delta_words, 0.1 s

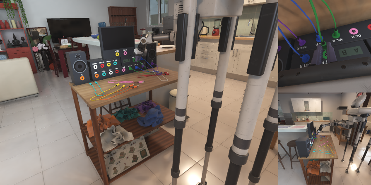R -29 284 1425, -31 85 44, -82 0 -57, 13. Base. Camera 1209, -2 39 92, 100 5 0

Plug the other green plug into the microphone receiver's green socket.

R left 5 up 2 away 14 tipaway 0 close 12
